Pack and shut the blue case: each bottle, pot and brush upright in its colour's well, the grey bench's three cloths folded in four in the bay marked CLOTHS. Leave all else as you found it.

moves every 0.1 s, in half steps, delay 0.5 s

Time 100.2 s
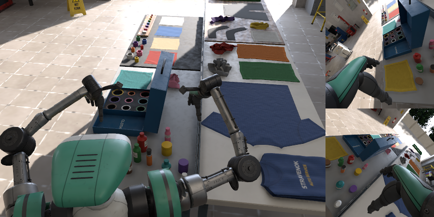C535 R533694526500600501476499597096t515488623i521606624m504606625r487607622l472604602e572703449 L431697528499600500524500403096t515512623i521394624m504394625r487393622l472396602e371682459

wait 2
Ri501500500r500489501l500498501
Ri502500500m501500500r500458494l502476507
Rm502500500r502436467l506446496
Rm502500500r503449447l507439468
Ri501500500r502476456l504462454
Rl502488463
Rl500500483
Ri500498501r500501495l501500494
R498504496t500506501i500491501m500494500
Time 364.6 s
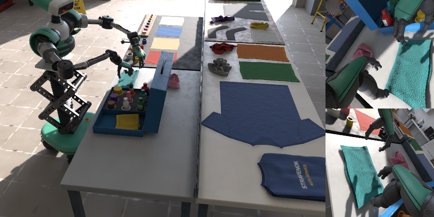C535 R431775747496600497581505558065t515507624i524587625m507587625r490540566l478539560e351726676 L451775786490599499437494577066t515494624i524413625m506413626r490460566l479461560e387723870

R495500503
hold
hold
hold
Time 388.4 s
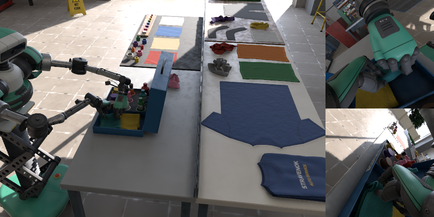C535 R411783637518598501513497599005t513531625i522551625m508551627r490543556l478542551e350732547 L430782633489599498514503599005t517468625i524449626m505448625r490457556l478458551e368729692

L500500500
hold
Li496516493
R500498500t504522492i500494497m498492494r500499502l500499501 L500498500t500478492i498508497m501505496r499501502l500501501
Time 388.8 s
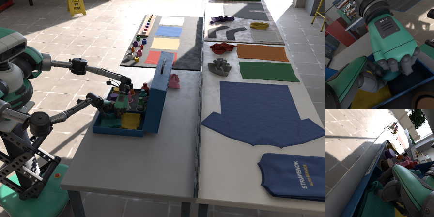C535 R411785641518598501513497599005t513531625i522551625m508551627r490543556l478542551e350733550 L431785637489599498514503599005t517468625i524449626m505448625r490457556l478458551e367730693

R500496500t503507498i502508501m499506498r500499504l500499503 Lt499494497i501495499m502493499r500502506l501502505
R500494500t502495499i502516500m499515498r500497507l501497506 L500496500t499505499i503487499m501485500r500501506l500501506
Rt502493500i501516500m499515499r500498508l501498507 L500496500t498507499i501484499m501485500r500502508l501502507
R500494500t501491500i500513499m499513500r500499505 L500494500t498508500i500485498m500488500
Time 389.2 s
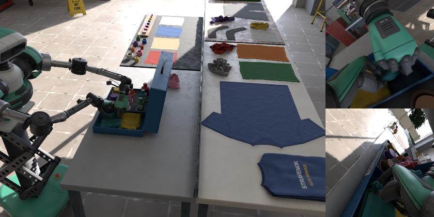C535 R411786642518598501513497599005t513531625i522551625m508551627r490543556l478542551e350733551 L431785637489599498514503599005t517468625i524449626m505448625r490457556l478458551e367730693

R500494500t500495500i500505500m499505500r500500502 L500494500t499504500i500492500m500496501
R500494500t500499500r500500501 L500492500t500501500i500499500l500500501
R500492500i500498500m500498500r500500501 L500492500t500497500i500498501m500499500
R500490500 L500492500t501492499i500501500m500501499r500500499
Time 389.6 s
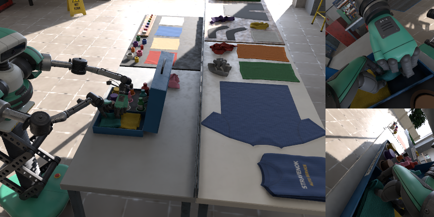C535 R411785642518598501513497599011t514532624i524559626m507559625r490541560l478540554e350732551 L431785637489599498514503599012t517469624i523443626m506440625r490458561l478460555e367730693

R498490501 L500490500t501488498i500502499m500503498r500500497l501500497
Lt501489498i499504499m500504499
Lr500500497
L497500499t500498500i500501500r500500497l501499497
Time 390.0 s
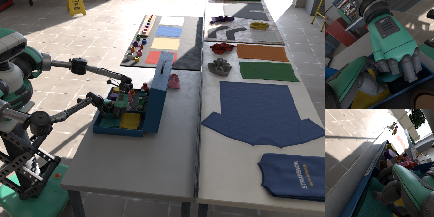C535 R411784642518598501513497599031t515524624i524570625m506570625r490540565l479539559e350732551 L431783638489599498514503599031t515476624i524430625m506430625r490460566l479461559e367729694

Lt499501500
Lt499503501m500500501r500500497
Lt499503501i500499501r500499499l500499499
Lt499503501r500499500l500499500
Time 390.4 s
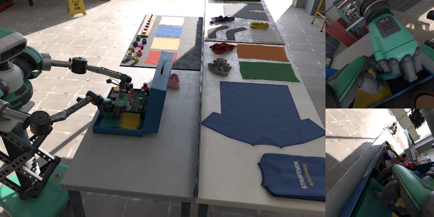C535 R411783642518598501513497599028t515525624i524568625m506568625r490540566l479539559e350731550 L431782638489599498514503599018t516465623i523432624m506433624r490460563l479461557e367729694

Lr500499502l500500501
R499498498t500497500i500503500m500503500 L500498500r500500502
R499490498t500492500i500508500m500509500 L500490500t500504500i500498500m500498500r500500502l500500502
R500480500t500492500i500508500m500508500 L500480500t500510501i500494500m500493500r500500502l501501503
R500470500 L500472500t500514500i500492500m500491500r500500502l501502503
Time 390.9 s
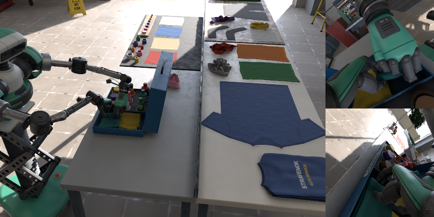C535 R411783642518598501513497599028t515525624i524568625m506568625r490540566l479539559e350731550 L431782637489599498514503599020t515467624i523432625m506433625r490459560l479460554e367729694

R500464500 L500466500r500500502l500501503
R498454496500502500500 L500456504t500507500m500496500r500500502
R495446489501504502500 L502448510500496500500r500500502
R493444477500516504500e503468470 L506442522501484497500e493474532
R490442465499526507500 L508442531503474496500e485472547
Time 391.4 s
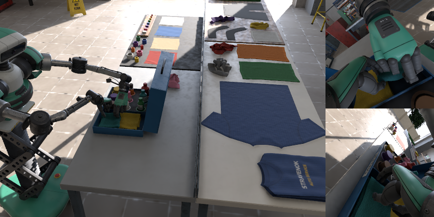C535 R411781642518598501513497599041t515519624i524575625m506575625r490540566l479539559e351731550 L431780637489599498514503599027t515472624i523430625m506431625r490459562l479460556e367728694

R487444458498532510500 L508442540503470496500
R489448454500532509500 L507444543505468496500
R493454452500532509500 L505446544504466494500
R497462453500532509500 L500450542502468495500
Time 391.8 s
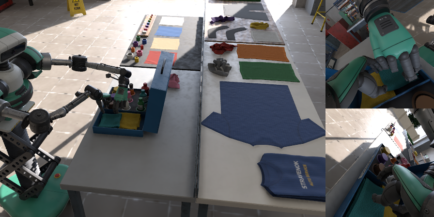C535 R411771641518598501515497599045t515517624i524577625m506577625r490540566l479539559e351727548 L431771639489599498513503599045t515483624i523423625m506423625r490459565l479461559e367725696

R500472458501534506500 L497464530501468497500
R503478463502534504500 L496478520502466499500
R503482465503534501500 L493484514502466499500
R504484463503534501500 L493486514504468498500
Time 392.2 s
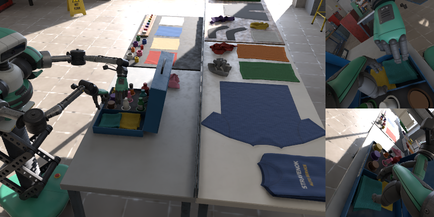C535 R408760632512599497536498593045t515517624i524577625m506577625r490540566l479539559e351720539 L433759646493600499492501600045t515484624i523423625m506423625r490459566l479461559e364720707

R506486462502532504500e492484477 L492486515504468498500
R508486461502532504500 L489486514501468497500
R508486461501534502500 L489486514501468497500e472482529
R508486461503534501500 L489486514502466499500e475482523
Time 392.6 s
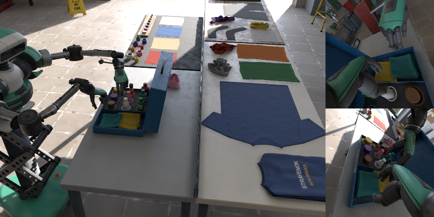C535 R408753623506600496558499581045t515517624i524577625m506577625r490540566l479539559e348716532 L433751653496600498467500594045t515484624i523423625m506423625r490459566l479461559e358717716

R508486461501532502500 L487484515502466499500
R508488461501532502500 L487486515502468499500
R508488461501534502500 L489488514501468497500
R507488463504534503500 L489488514501468497500
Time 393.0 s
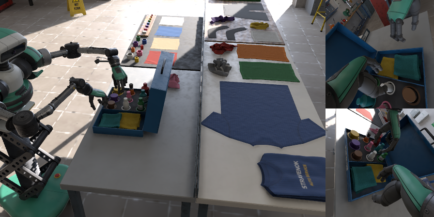C535 R409750614504600497576499565045t515517624i524577625m506577625r490540566l479539559e346714526 L431748656497600499445500584045t515484624i523423625m506423625r490459566l479461559e352715722

R506488466503530501500 L490488511502470499500
R506490471501524502500 L492488511502476499500
R505492478501518502500 L493492508502482499500
R502494486501512502500 L496494506500488500500
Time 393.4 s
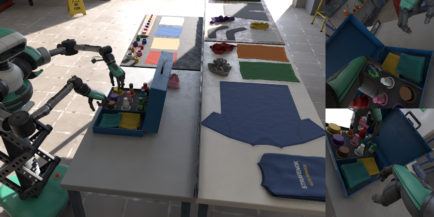C535 R411747606502600498590499544045t515517624i524577625m506577625r490540566l479539559e344712523 L429745660499600499427500568045t515484624i523423625m506423625r490459566l479461559e347712727

hold
R501498497 L498498501
hold
hold
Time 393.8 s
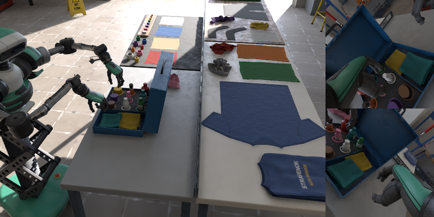C535 R413745599501600500597499523045t515517624i524577625m506577625r490540566l479539559e343711521 L427743662500600500414500551045t515484624i523423625m506423625r490459566l479461559e344711729

R498500501
B500502500
B500507500
B501512500
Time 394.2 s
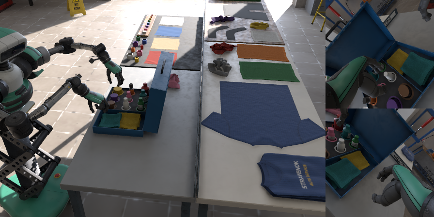C535 R413744597500600500599500517045t515517624i524577625m506577625r490540566l479539559e342710520 L426742663500600500411500546045t515484624i523423625m506423625r490459566l479461559e343711730

B501517501
B502522501
B502526501
B502531501
B502535501
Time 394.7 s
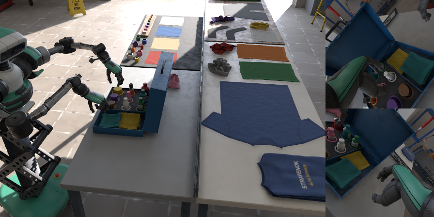C535 R413744597500600501598500517045t515517624i524577625m506577625r490540566l479539559e343710521 L426742664500600500411500546045t515484624i523423625m506423625r490459566l479461559e343711731

B502539501
B502543502
B503547502
B504550502
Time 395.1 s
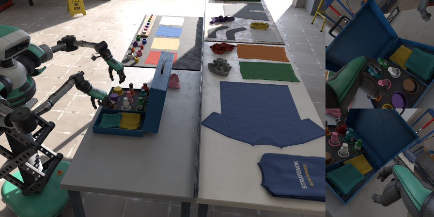C535 R415744607500600500598500518045t515517624i524577625m506577625r490540566l479539559e345710530 L429742673500600500411500546045t515484624i523423625m506423625r490459566l479461559e345711740

B504553502
B503556502
B503559501
B504561502
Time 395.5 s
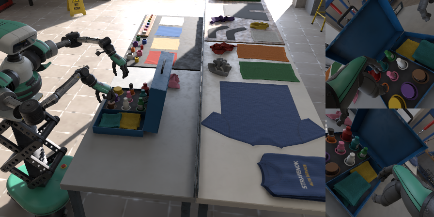C535 R419744623500600500598500518045t515517624i524577625m506577625r490540566l479539559e349710547 L432742690500600500411500545045t515484624i523423625m506423625r490459566l479461559e349711756

B504562502
B504564502
B504565502
B504566503
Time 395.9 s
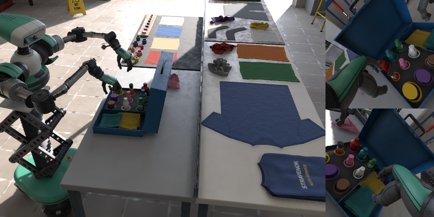C535 R425745646500600500598500519045t515517624i524577625m506577625r490540566l479539559e355710569 L437742713500600500411500545045t515484624i523423625m506423625r490459566l479461559e353711779

B504566503
B504566502
B504566502
B504565502
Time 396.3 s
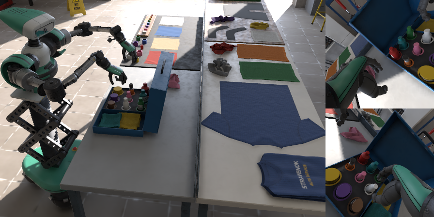C535 R431744673500600500598500519045t515517624i524577625m506577625r490540566l479539559e361710596 L443742740500600500410500544045t515484624i523423625m506423625r490459566l479461559e358711806

B504564502
B504563502
B504561502
B504559502
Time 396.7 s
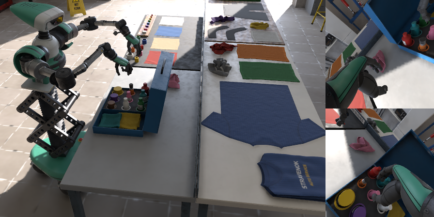C535 R437744703500600500598500520045t515517624i524577625m506577625r490540566l479539559e368710624 L449742769500600500410500544045t515484624i523423625m506423625r490459566l479461559e364711834

B503556502
B503553502
B503550502
B503547502
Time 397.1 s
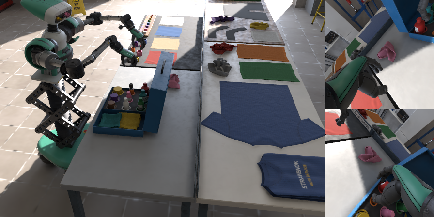C535 R443744731500600500598500520045t515517624i524577625m506577625r490540566l479539559e375710652 L454742797500600500410500543045t515484624i523423625m506423625r490459566l479461559e369711862

B503543502
B502539501
B502535501
B502531501
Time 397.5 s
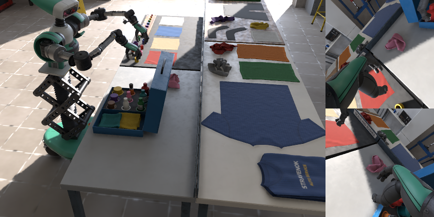C535 R448744756500600500598500521045t515517624i524577625m506577625r490540566l479539559e380710676 L459742822500600499410500543045t515484624i523423625m506423625r490459566l479461559e373711886

B502526501
B501522501
B501517501
B501512500
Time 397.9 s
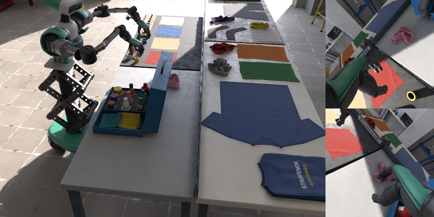C535 R452744775500600500598500522045t515517624i524577625m506577625r490540566l479539559e385710695 L463742842500600499409500542045t515484624i523423625m506423625r490459566l479461559e376711905

B501507500
hold
hold
hold
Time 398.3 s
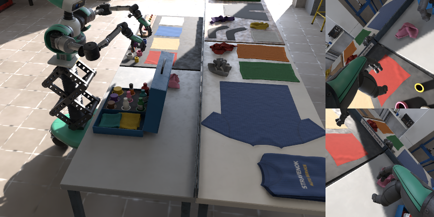C535 R454744787500600500598500522045t515517624i524577625m506577625r490540566l479539559e387710707 L465742854500600499409500542045t515484624i523423625m506423625r490459566l479461559e378711917

hold
hold
R504504498500504500500t500502500i500499500m500499500
R508508494500508500500t500503500
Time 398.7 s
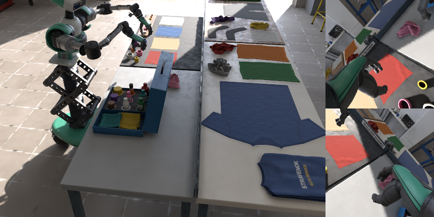C535 R455744790500600500598500522045t515517624i524577625m506577625r490540566l479539559e388710711 L465742857500600499409500542045t515484624i523423625m506423625r490459566l479461559e379711920

R515516490499512498500t501511499i500495500m500495499r500500499l500500499
R522522485499516498500t500502500i500499500m500499500r500500501l500500501
R527528483499522498500t500509498i500495499m500495499r500500499l500500499
R533532480499526498500t499496500i500501500m500500501r500500501l500500501
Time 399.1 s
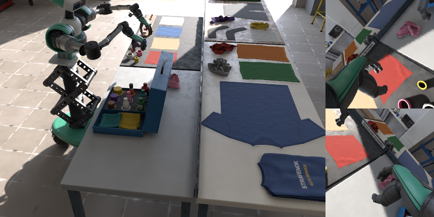C535 R455744790500600500598500522045t515517624i524577625m506577625r490540566l479539559e388710710 L465742857500600500409500542045t515484624i523423625m506423625r490459566l479461559e379711920

R538538478500530496500
R539540475500532496500i500502501
R539540475498532496500m500501500
R539540475498532496500
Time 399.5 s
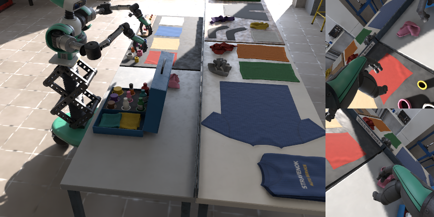C535 R458748788500600500599500513035t516524624i524574625m506574625r490540565l479539559e388711711 L465742857500600500409500542045t515484624i523423625m506423625r490459566l479461559e379711920

R540540477498532496500
R539542475499532498500e512510530
R540546477499530498500e511512532
R538550478498530496500e510518535
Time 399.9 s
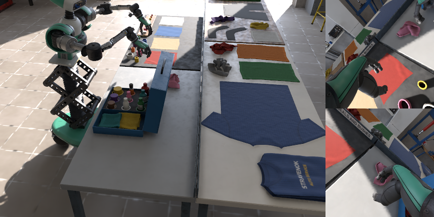C535 R466755783502600500600498492038t515521624i524574625m506573626r490540566l478539560e390715714 L465742857500600500409500542045t515484624i523423625m506423625r490459566l479461559e379711920

R534550479498528496500e508520536
R529546482499522498500e507518534
R524538484499518498500
R519530489499514498500
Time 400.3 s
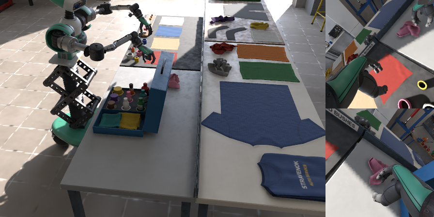C535 R475765778504600498595496469039t515520624i524574626m506574625r490540566l478539560e392718720 L465742857500600500409500542045t515484624i523423625m506423625r490459566l479461559e379711920

R515526490499512498500
R514524491499512498500
R512522492499510498500
R510516493499506498500
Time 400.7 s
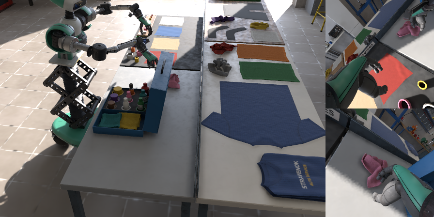C535 R482775773504600497587495451039t515520624i524574626m506574625r490540566l478539560e395722728 L465742857500600500409500542045t515484624i523423625m506423625r490459566l479461559e379711920

R505508496499504498500
R502502499
hold
hold
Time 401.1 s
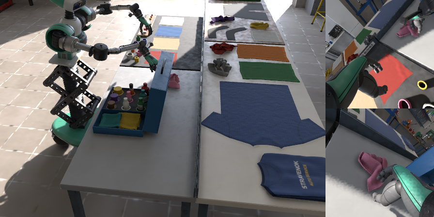C535 R486782771505600496581494441039t515520624i524574626m506574625r490540566l478539560e396725735 L465742857500600500409500542045t515484624i523423625m506423625r490459566l479461559e379711920

R500506500
R499514498
R499518498
R501518497
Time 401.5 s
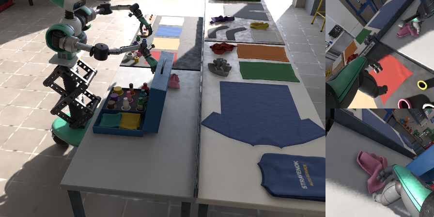C535 R488784770506600496579493439039t515520624i524574626m506574625r490540566l478539560e396725736 L465742857500600500409500542045t515484624i523423625m506423625r490459566l479461559e379711920

R501518497
R499518498
R499518498
R500518500
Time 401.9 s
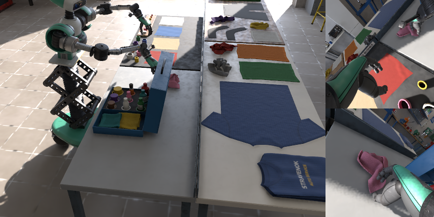C535 R488785770506600496579493439039t515520624i524574626m506574625r490540566l478539560e396726737 L465742857500600500409500542045t515484624i523423625m506423625r490459566l479461559e379711920

R500516500
R500512500
R500510500
R500510500
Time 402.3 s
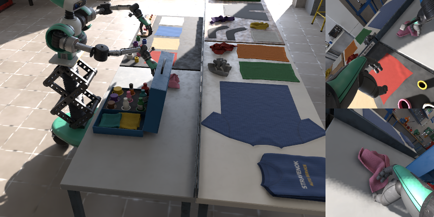C535 R488789769506600496579493439039t515520624i524574626m506574625r490540566l478539560e395728737 L465742857500600500409500542045t515484624i523423625m506423625r490459566l479461559e379711920

hold
R499510498t501500501
Ri500499499
hold
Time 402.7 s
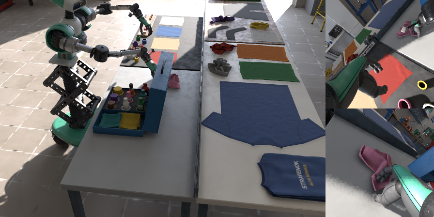C535 R488793769506600496579493439039t515520624i524574626m506574625r490540566l478539560e395729739 L465742857500600500409500542045t515484624i523423625m506423625r490459566l479461559e379711920

hold
Rt501499500
R499510498t501502500i500498500m500497500
R499508498t501505500i500497501m500495500
Rt501504500i500497501
R499506498t501505500i500496500m500495500
